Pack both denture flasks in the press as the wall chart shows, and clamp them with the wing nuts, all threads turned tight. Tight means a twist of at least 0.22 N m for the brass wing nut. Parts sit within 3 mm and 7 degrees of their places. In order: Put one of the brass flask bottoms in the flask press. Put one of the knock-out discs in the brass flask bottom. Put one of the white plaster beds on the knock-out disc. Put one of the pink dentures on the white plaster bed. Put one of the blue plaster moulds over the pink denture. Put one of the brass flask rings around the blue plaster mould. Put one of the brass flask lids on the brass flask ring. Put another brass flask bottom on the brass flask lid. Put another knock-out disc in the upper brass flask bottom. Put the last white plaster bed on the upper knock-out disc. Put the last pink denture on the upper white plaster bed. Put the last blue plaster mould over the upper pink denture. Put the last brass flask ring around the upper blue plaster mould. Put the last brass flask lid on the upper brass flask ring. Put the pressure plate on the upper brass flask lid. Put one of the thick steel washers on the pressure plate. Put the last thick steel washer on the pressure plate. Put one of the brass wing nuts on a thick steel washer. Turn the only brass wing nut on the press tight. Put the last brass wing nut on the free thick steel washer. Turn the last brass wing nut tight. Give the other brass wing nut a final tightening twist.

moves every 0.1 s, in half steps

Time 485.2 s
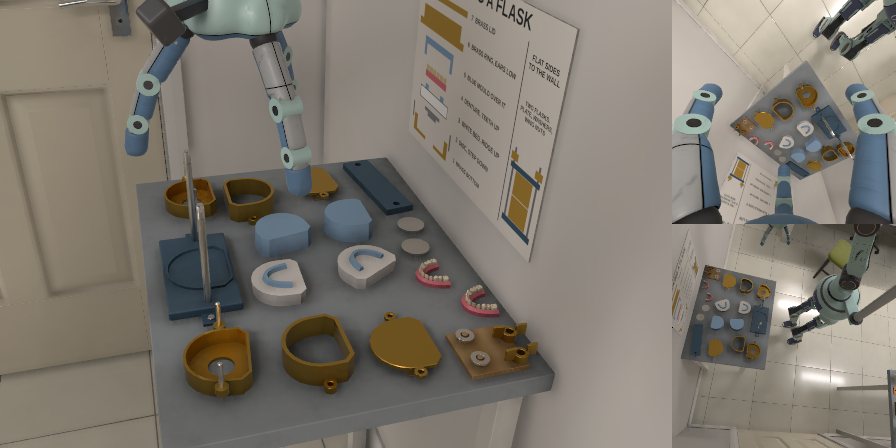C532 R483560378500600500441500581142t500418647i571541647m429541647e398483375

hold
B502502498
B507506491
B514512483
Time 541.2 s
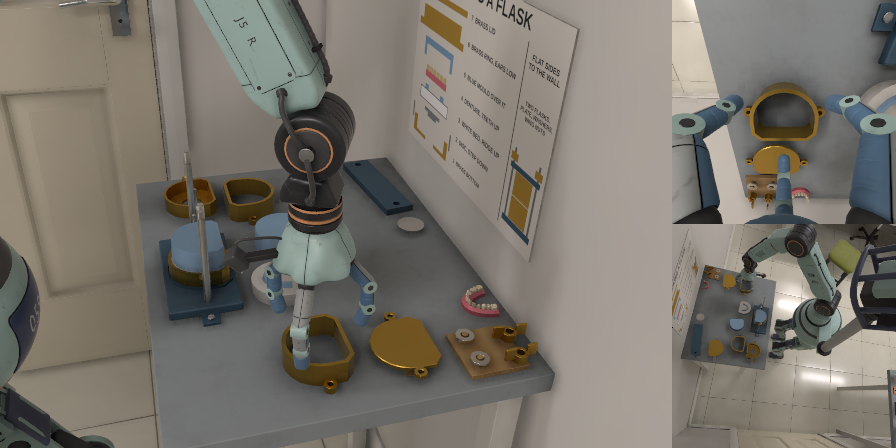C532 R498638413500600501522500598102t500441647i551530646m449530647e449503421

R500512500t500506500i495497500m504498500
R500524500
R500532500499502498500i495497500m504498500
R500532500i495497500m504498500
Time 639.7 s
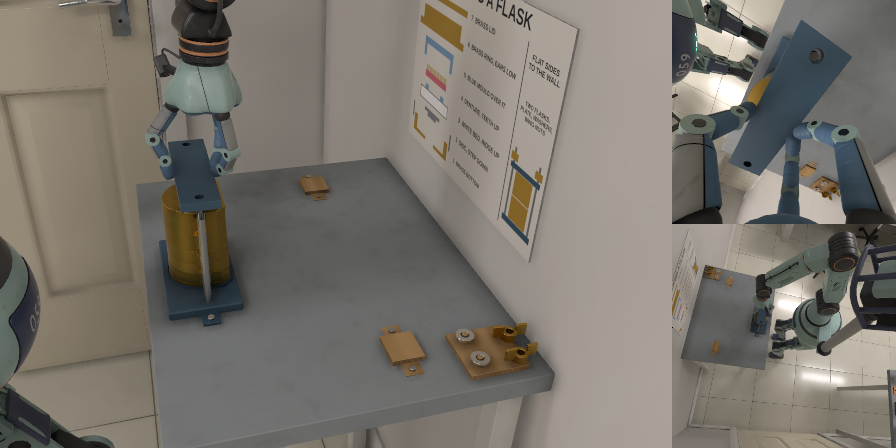C532 R459608457492600497596508527037t500457646i507517640m493517640e411481434

R496498498
R499498496
R502500496
R504502499
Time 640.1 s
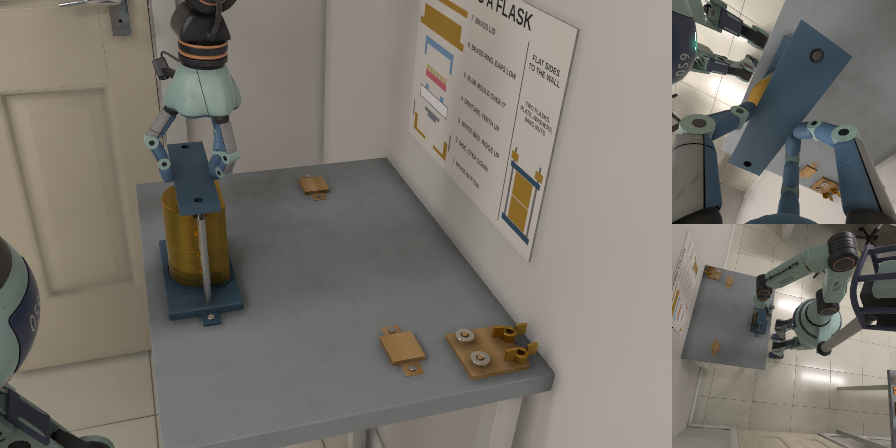C532 R459609457492600498596508527037t500457646i507517640m493517640e412481434

R501500502
R500498503
R498496501
R497496500
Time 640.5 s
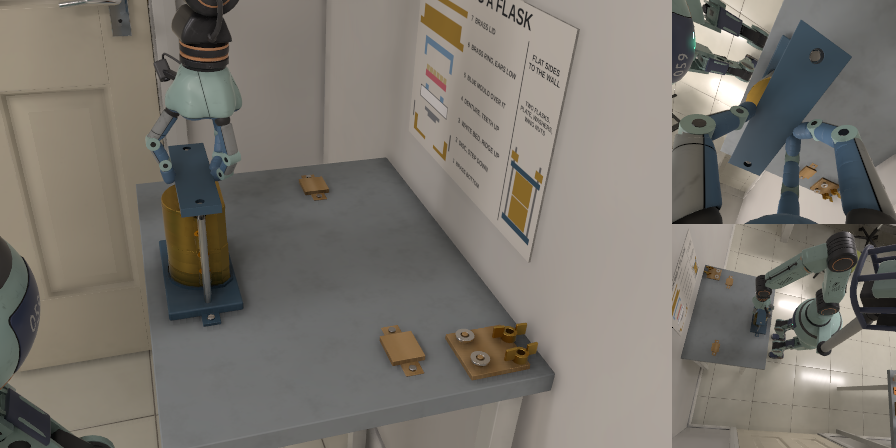C532 R459609457492600497596508527037t500457646i507517640m493517640e412481434

hold
hold
hold
R502498499
R502502499499500498500
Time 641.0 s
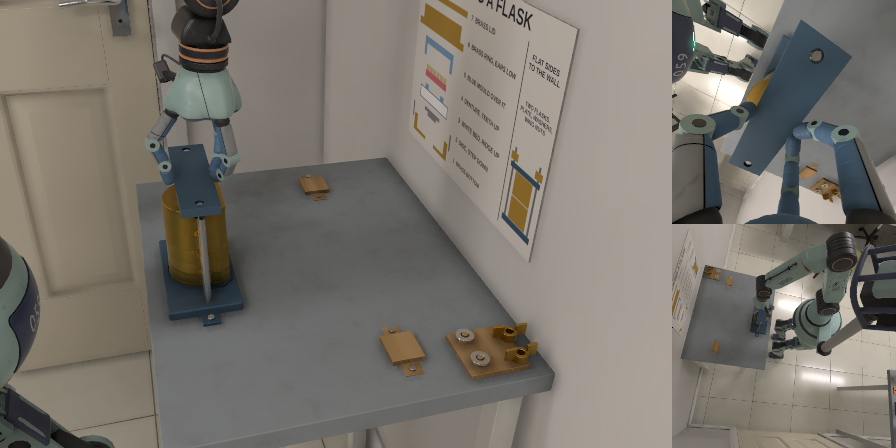C532 R459610457492600497596508527037t500457646i507517640m493517640e413481434

R502504499
R502504499498498501500
R502502499
R500500500500500500500
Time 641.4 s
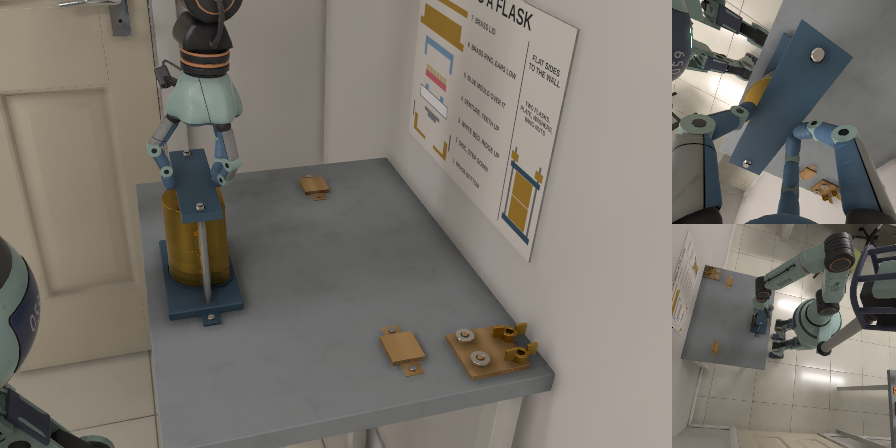C532 R460612457492600497596508527037t500457646i507517640m493517640e414482435

R498500501
R497500500
R499500498
R500500497
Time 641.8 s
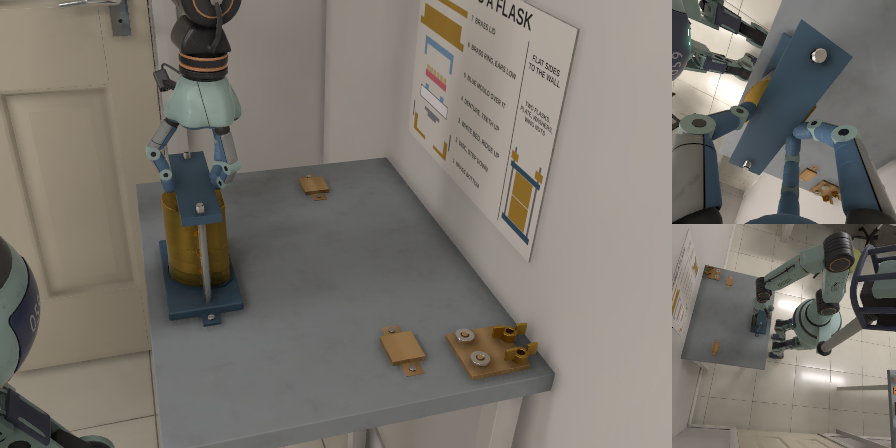C532 R459613457493600497596508527037t500457646i507517640m493517640e414482435

R502500499
R502500499
R502502499
R502504499
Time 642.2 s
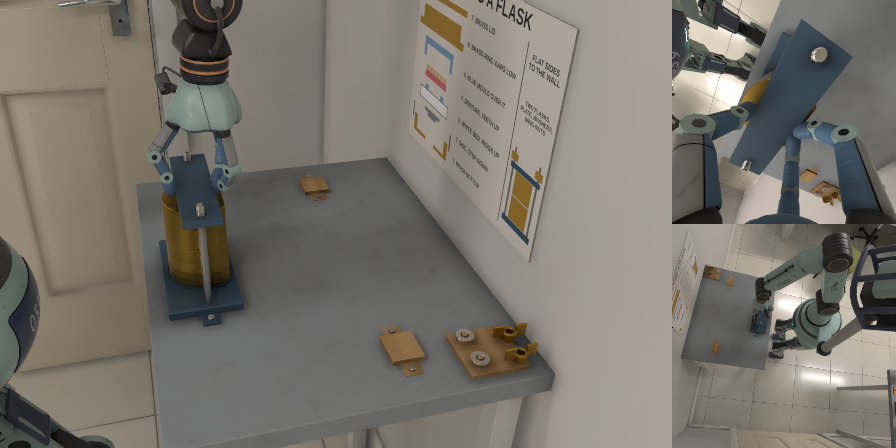C532 R460614457493600497596508527037t500457646i507517640m493517640e415483435

R500506500
R500506500
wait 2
R499504498t500533489i488485490m512485490
R500502500t500524493i497491496m503491496
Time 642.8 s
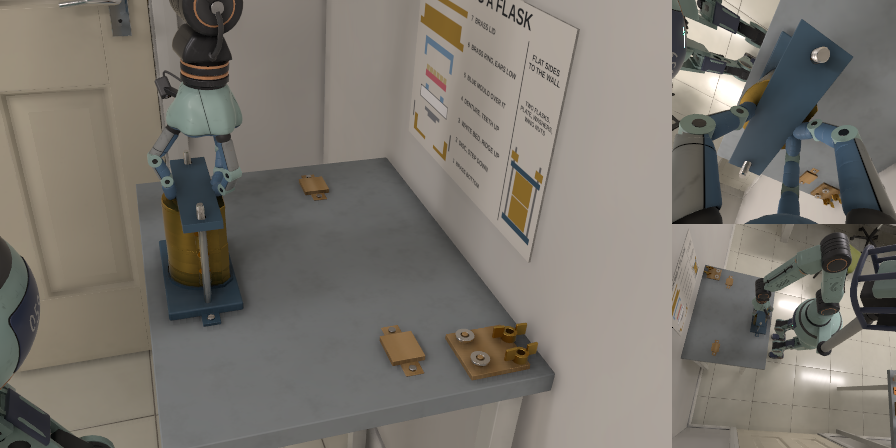C532 R459615457493600497596508527037t500458646i506517640m494517639e417483436

R502500499t500506499i516502505m484502505
R502498499t500495500i530510507m470510507
R502494499t500494501i534512507m466512507
R500492500t500494500i532512503m469512503
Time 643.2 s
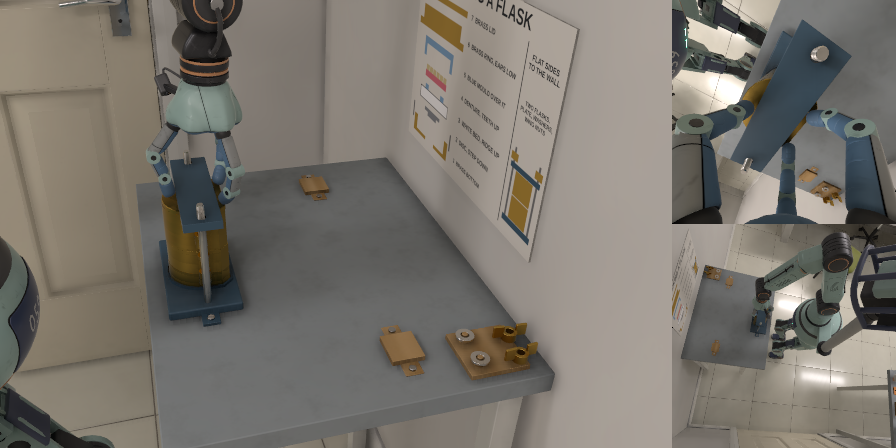C532 R460614457493600497596508527070t500453647i531525646m467526646e416483436

R500490500t500497500i527508500m475507500
R500484500t500499500i519501499m491498500
R500470500t500501500i501496500m502495500
R498460501i492495501m507495500
